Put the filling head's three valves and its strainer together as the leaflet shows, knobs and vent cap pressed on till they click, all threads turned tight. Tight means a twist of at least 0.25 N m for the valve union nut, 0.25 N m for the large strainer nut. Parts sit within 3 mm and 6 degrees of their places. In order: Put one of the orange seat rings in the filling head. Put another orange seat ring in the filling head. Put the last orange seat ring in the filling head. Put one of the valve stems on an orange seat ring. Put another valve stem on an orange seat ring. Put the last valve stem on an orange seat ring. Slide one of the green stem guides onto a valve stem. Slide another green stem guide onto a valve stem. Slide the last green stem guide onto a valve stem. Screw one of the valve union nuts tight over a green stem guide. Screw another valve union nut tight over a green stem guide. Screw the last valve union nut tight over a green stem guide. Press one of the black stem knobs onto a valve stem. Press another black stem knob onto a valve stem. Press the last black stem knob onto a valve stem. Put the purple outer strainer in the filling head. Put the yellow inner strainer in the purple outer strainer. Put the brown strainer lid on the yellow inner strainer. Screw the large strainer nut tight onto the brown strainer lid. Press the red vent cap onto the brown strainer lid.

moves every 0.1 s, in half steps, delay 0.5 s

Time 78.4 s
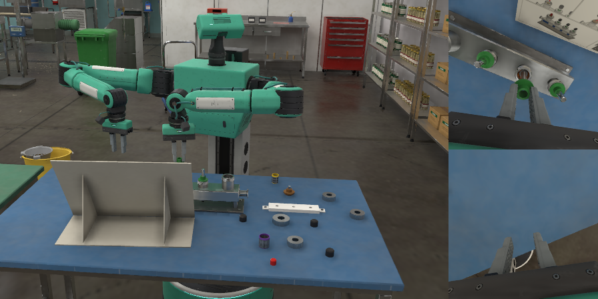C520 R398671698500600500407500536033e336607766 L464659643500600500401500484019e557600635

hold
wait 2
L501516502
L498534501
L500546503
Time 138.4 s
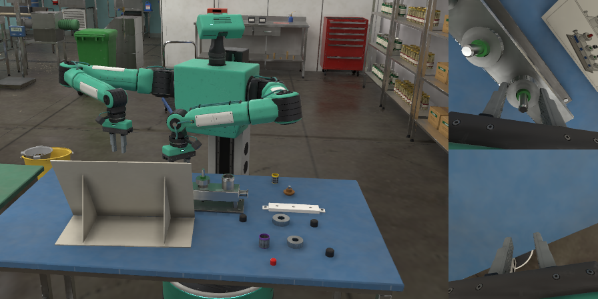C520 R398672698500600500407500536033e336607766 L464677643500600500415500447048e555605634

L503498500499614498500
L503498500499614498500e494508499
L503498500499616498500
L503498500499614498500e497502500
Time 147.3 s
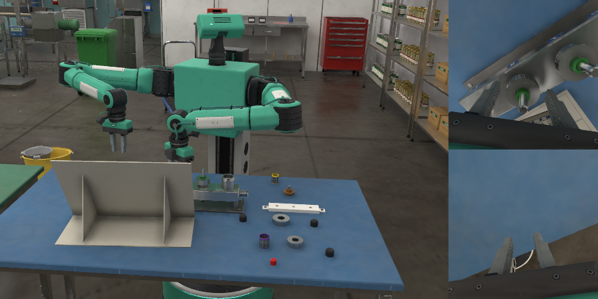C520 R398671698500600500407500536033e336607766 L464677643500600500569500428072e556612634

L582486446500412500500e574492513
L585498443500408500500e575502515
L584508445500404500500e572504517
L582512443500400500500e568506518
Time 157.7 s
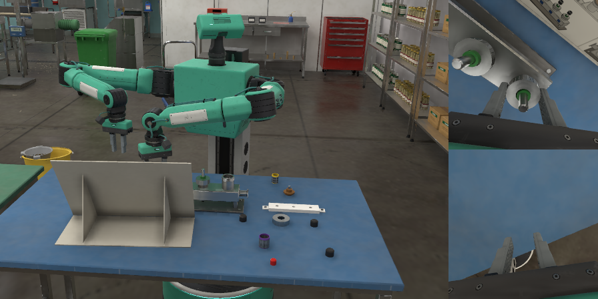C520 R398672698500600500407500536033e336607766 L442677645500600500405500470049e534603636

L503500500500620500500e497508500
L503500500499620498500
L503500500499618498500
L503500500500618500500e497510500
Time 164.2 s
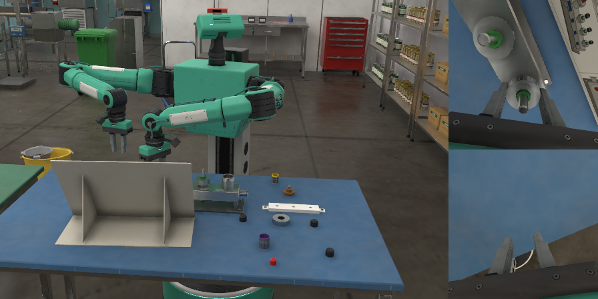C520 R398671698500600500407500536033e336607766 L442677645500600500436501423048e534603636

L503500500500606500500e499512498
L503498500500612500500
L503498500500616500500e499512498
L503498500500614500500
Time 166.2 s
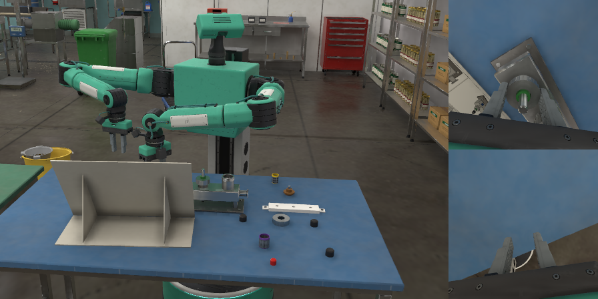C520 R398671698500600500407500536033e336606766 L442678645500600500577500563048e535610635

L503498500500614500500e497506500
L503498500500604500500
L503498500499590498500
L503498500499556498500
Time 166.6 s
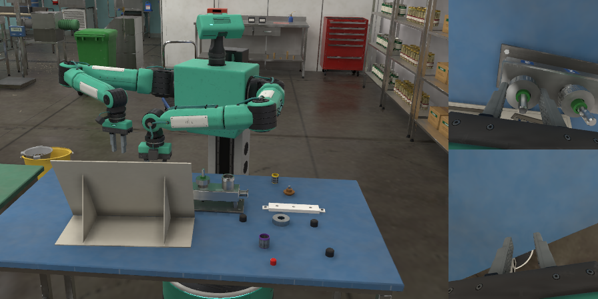C520 R398671698500600500407500536033e336607766 L442678645500600500599500485048e535612635

hold
hold
hold
L503498500500500500511
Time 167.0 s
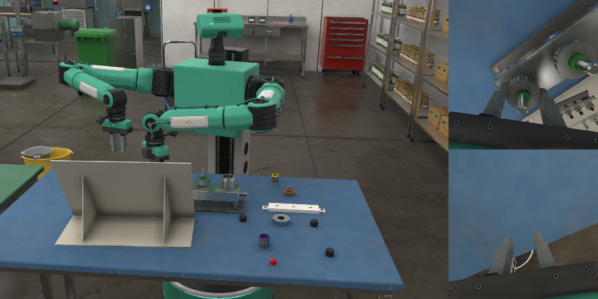C520 R398671698500600500407500536033e336606766 L443678645500600500557500418048e535613635

hold
hold
hold
L501498502500482500500e498492501
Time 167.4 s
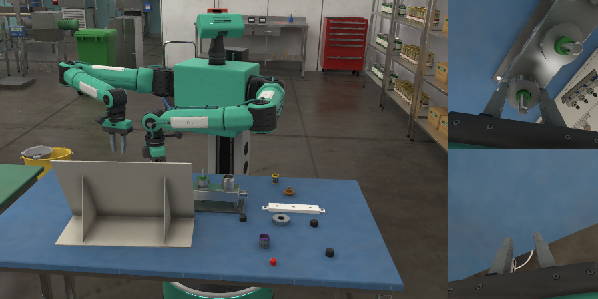C520 R398672698500600500407500536033e336606766 L443678645500600500535500406048e535613635

L501498502500452500500
L503498500500422500500
L503496500500400500500
L504498502500390500500e496492501
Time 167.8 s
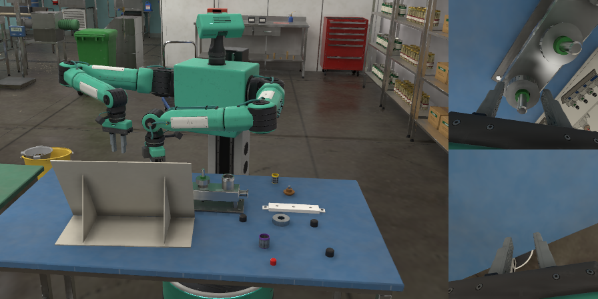C520 R398672698500600500407500536033e336606766 L443678645500600501535500406059e535613635

L501498502498386501500
L501498502498386501500
L504500502500386500500
L503498500500386500500e496496501
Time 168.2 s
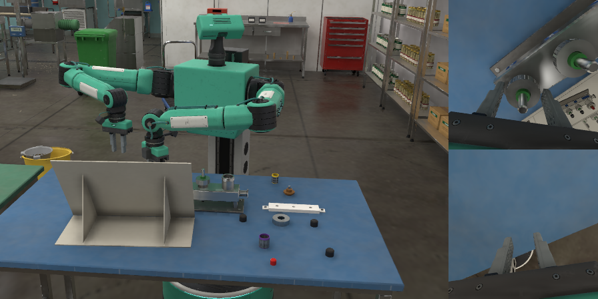C520 R398671698500600500407500536033e336607766 L442678645500600501570500428059e535612635

L503498500500386500500
L504498502500386500500e498492501
L504500502500386500500
L501498502500384500500
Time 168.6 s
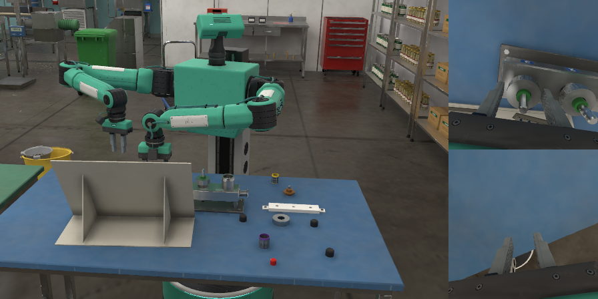C520 R398672698500600500407500536033e336607766 L442678645500600500600500503059e535611635

L501496502500384500500e496496501
L503498500500386500500
L503498500498386501500e498490501
L501500502500386503500
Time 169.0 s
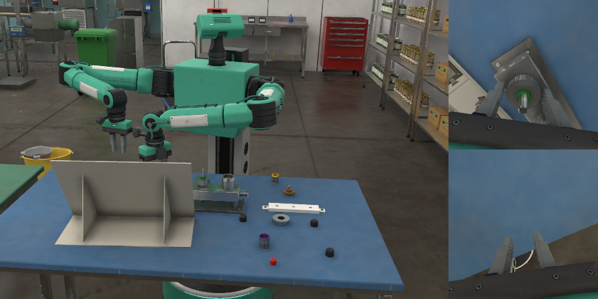C520 R398672698500600500407500536033e336607766 L443678645500600500565500576059e535610635

L501498502501386502500e498492501
L504498502500384500500
L504496502500386500500
L502498503500384500500e498492501
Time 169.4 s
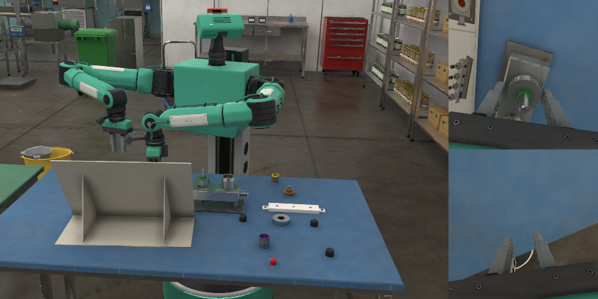C520 R398671698500600500407500536033e336607766 L443678645501600500487500599059e534609635

L501498502500386500500
L503498500498386501500
L503498500498386501500e498492501
L503498500501390502500
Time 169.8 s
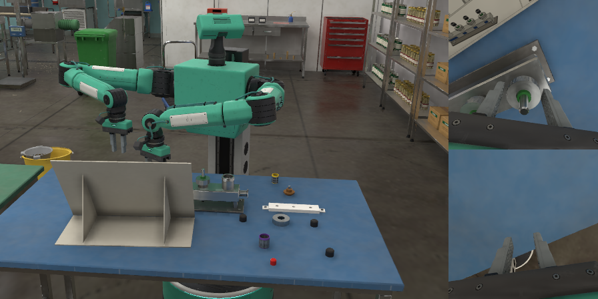C520 R398671698500600500407500536033e336607766 L443678645500600500417501556059e534607636

L501498502501400502500e497488502
L502500503500426500500
L504498502500464500500
hold
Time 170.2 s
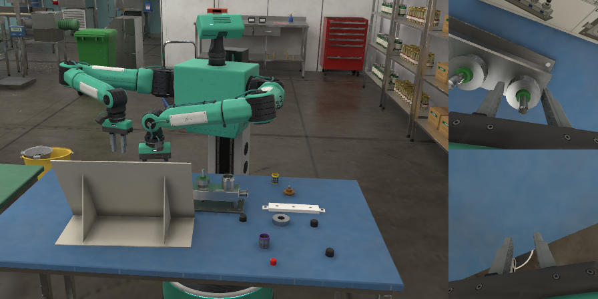C520 R398672698500600500407500536033e336607766 L443678645500600500403500476059e534605636

L503498500
hold
L501498502498502501475
hold
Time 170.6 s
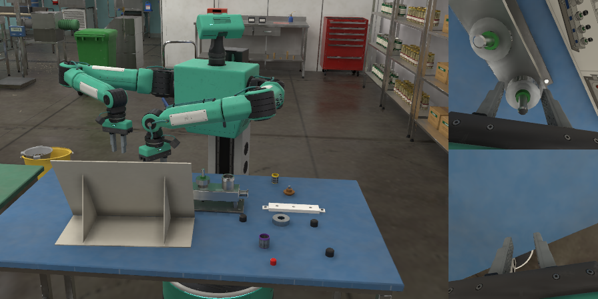C520 R398672698500600500407500536033e336607766 L442678645500600500435500424059e534603636

hold
hold
L503498500500518500500
L503498500500548500500
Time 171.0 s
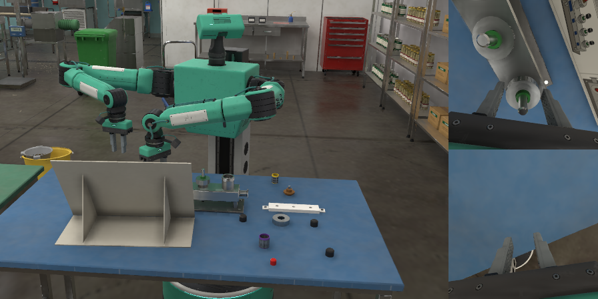C520 R398671698500600500407500536033e336607766 L443678645500600501436500423059e534603636

L503498500500578500500
L503498500500600500500e499512498
L503498500500612500500
L503498500500612500500e497508500
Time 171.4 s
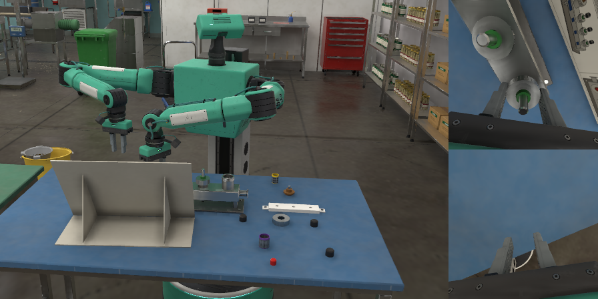C520 R398671698500600500407500536033e336607766 L442678645500600500435500424048e534603636

L503498500500614500500
L503498500500616500500
L503498500499616498500e497508500
L503498500500614500500
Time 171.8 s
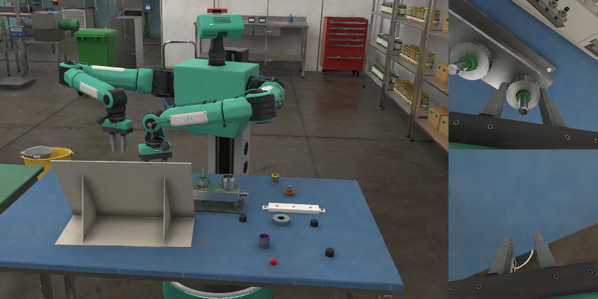C520 R398671698500600500407500536033e336607766 L442678645500600500403500474048e534605636

L503498500500614500500
L503498500500614500500e497508500
L503498500500614500500
L503498500500616500500
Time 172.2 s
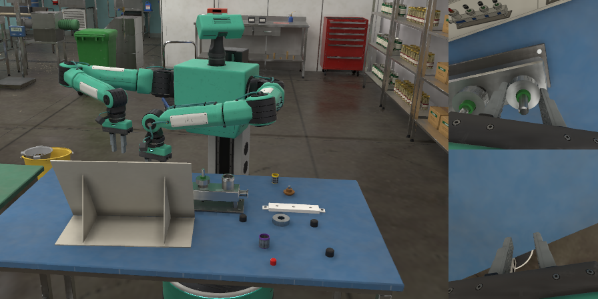C520 R398671698500600500407500536033e336607766 L442678645500600500416500555048e535607636

L503498500500614500500e497508500
L503498500500616500500
L503498500500614500500e500502500
L503496500500616500500
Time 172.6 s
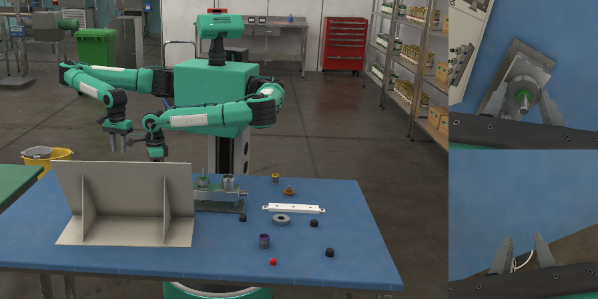C520 R398671698500600500407500536033e336607766 L442678645500600500484500599048e535609635

L503496500500614500500
L503496500500616500500e500504500
L503496500500614500500
L503496500500616500500
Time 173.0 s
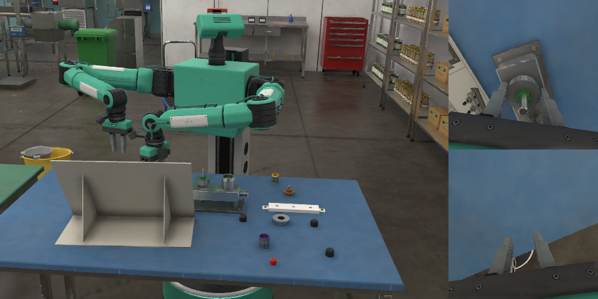C520 R398672698500600500407500536033e336607766 L442678645500600500563500577048e535610635

L503496500500614500500e500504500
L503496500500614500500
L503496500500610500500e500502500
L503496500500600500500
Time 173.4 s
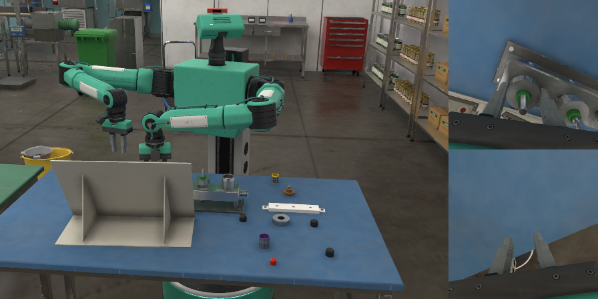C520 R398672698500600500407500536033e336607766 L442678645500600500600500505048e535611635

L503496500500574500500
L503496500500538500500
hold
hold
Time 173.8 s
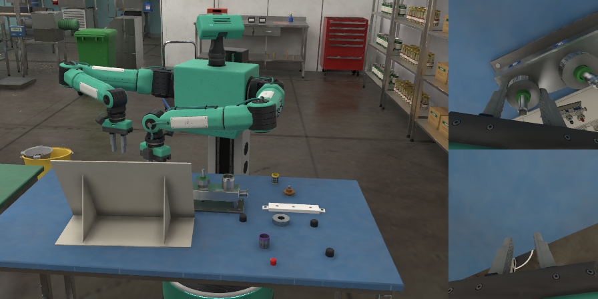C520 R398671698500600500407500536033e336607766 L443678645500600500564500423048e535613635

L503496500500498500511
hold
hold
hold
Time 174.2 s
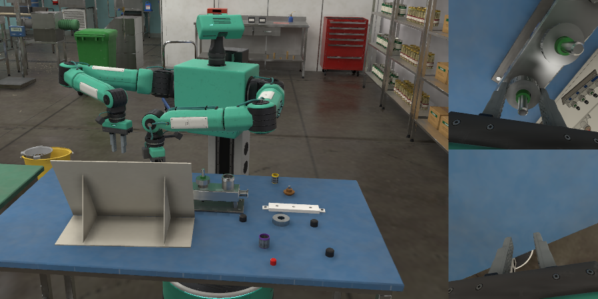C520 R398671698500600500407500536033e336607766 L443678645500600500534500406048e535613635

L501500502500494500500
L501500502500468500500e496494501
L503498500500434500500
L503496500498406501500
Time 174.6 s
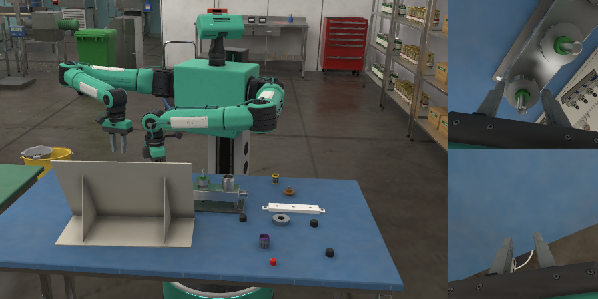C520 R398671698500600500407500536033e336607766 L443678645500600500535500406059e535613635

L504498502498390501500e496498501
L502498503500384500500
L501498502500382500500
L503500500500382500500e496498501
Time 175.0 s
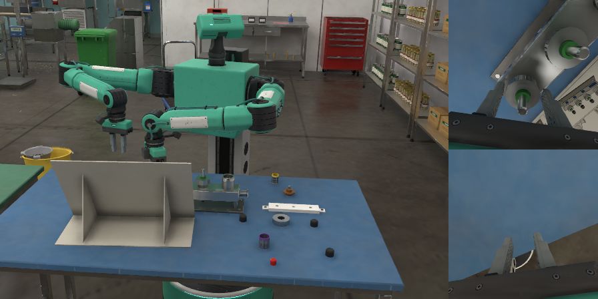C520 R398671698500600500407500536033e336607766 L442678645500600501549500413059e535613635

L503498500500384500500
L503498500500380500500e498490501
L504498502500382500500
L502498503498384501500
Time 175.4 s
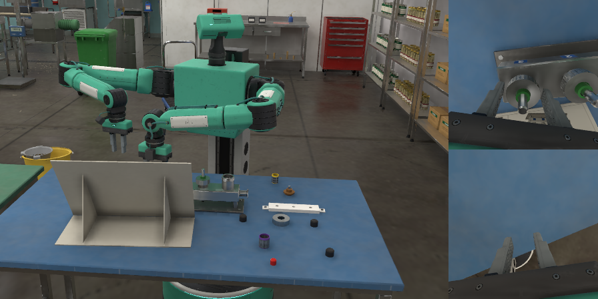C520 R398672698500600500407500536033e336607766 L442678645500600500597500475059e535612635

L501498502498382501500e496496501
L503498500500380500500
L503496500501382502500
L502498503501382502500e496496501
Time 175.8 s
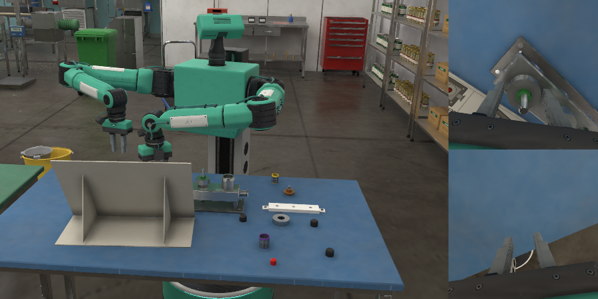C520 R398672698500600500407500536033e336607766 L443678645500600500582499557059e535611635

L503498500500382500500
L503498500500392500500
L504500502500406500500e498494501
L504500502500444500500
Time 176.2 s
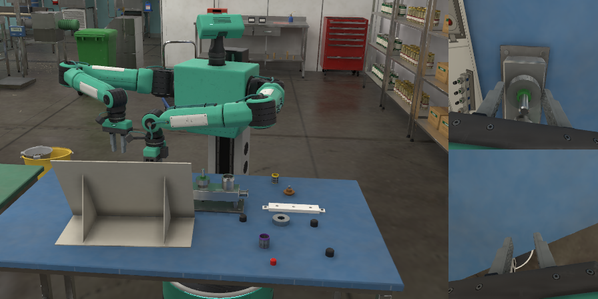C520 R398671698500600500407500536033e336607766 L443678645500600500511500599059e534609635

L501498502500478500500
hold
hold
L504498502498502501475
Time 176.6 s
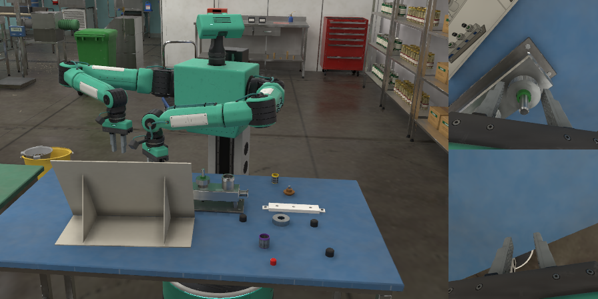C520 R398672698500600500407500536033e336607766 L442678645500600500435500576059e534608636

hold
hold
L503498500
L503498500500504500500
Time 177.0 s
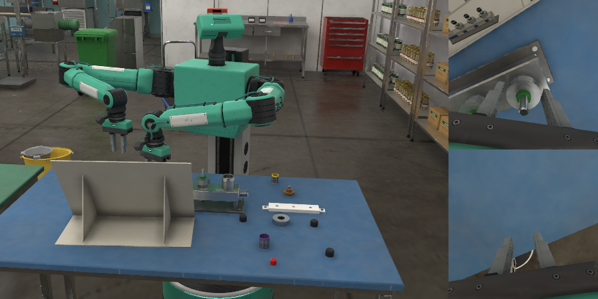C520 R398671698500600500407500536033e336607766 L442678645501600500423500563059e534607636

L503498500500530500500
L503498500500558500500
L503498500500582500500
L503498500500596500500e497506500
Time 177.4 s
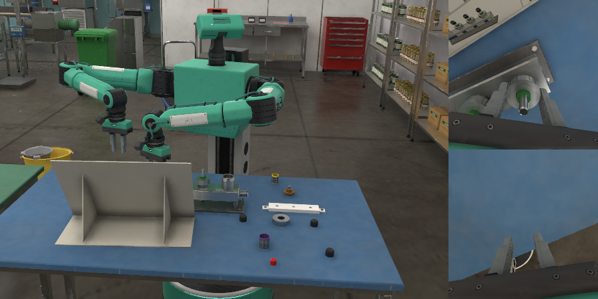C520 R398672698500600500407500536033e336607766 L442678645500600500423500564048e534607636

L503498500500602500500
L503498500500602500500
L503498500499604498500e496504501
L503498500499604498500
